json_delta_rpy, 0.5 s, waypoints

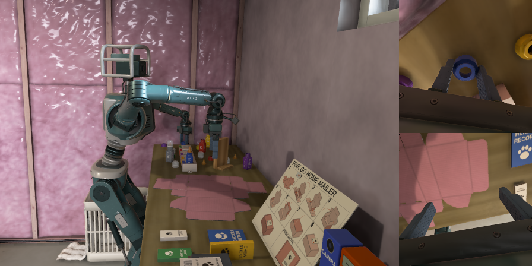R 434 -415 1081, 0 0 -100, 0 -100 0, 110. L 338 638 859, 0 0 -100, 73 -68 0, 39. Base. Camera 283 -1680 1424, 7 98 -21, 100 -6 4

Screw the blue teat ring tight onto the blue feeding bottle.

{"right": {"position": {"x": -0.1, "y": -0.2, "z": -0.1}}, "left": {"position": {"x": 5.9, "y": -135.4, "z": 54.2}, "rotation": {"roll": -0.3, "pitch": 0.1, "yaw": 8.2}, "grip": 0.27}}
